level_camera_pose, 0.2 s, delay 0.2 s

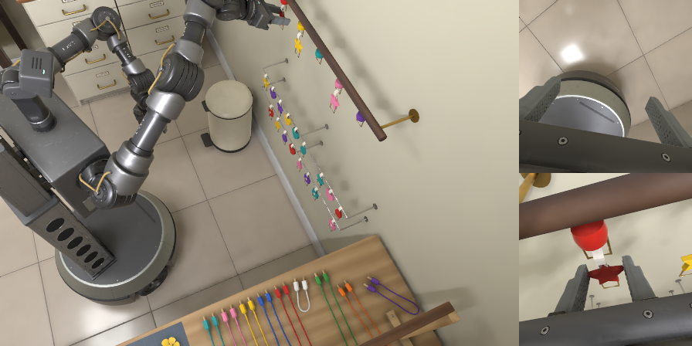R 107 896 1036, 81 47 35, 40 0 -92, 43. L -410 1509 1029, 0 100 0, 93 0 -36, 110. Base. Camera 2085, 4 88 47, 100 -4 0
R527724509581547535540500408043 L397877507500600500593500464110 B500500500

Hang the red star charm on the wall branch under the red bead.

R527727509581547535540500408057
